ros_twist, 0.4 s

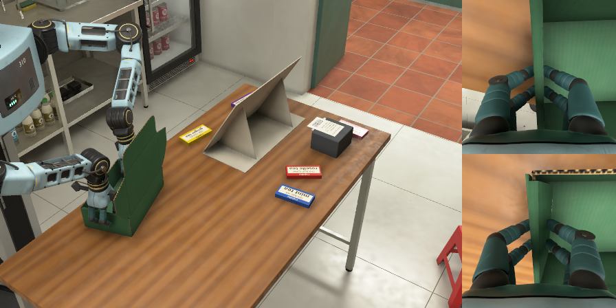R 432 -149 827, 0 1 -100, 1 100 1, 15, tips 19 -14 129, 19 17 129, -19 17 130, -19 -14 129. L 429 94 817, 18 -1 -98, -5 -100 0, 3, tips 19 9 128, 19 -10 129, -19 -8 128, -19 11 126. Base. Camera 1140 -1170 1984, -23 76 -61, 96 29 0

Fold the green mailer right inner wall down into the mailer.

right_twist: {linear: {x: 0.000, y: 0.000, z: 0.000}, angular: {x: 0.00, y: 0.00, z: 0.00}}
right_gripper: {position: 0.000}
right_thumb: {thumb_x: -0.002, thumb_y: 0.008, thumb_z: -0.003}
right_index: {index_x: 0.000, index_y: -0.011, index_z: -0.005}
right_middle: {middle_x: 0.000, middle_y: -0.013, middle_z: -0.008}
right_ring: {ring_x: 0.000, ring_y: 0.011, ring_z: -0.008}
left_twist: {linear: {x: 0.000, y: 0.000, z: 0.000}, angular: {x: 0.00, y: 0.00, z: 0.00}}
left_gripper: {position: 0.000}
left_thumb: {thumb_x: 0.000, thumb_y: 0.000, thumb_z: 0.000}
left_index: {index_x: 0.000, index_y: 0.000, index_z: 0.000}
left_middle: {middle_x: 0.000, middle_y: 0.000, middle_z: 0.000}
left_ring: {ring_x: 0.000, ring_y: 0.000, ring_z: 0.000}
cmd_vel: {linear: {x: 0.000, y: 0.000}, angular: {z: 0.000}}
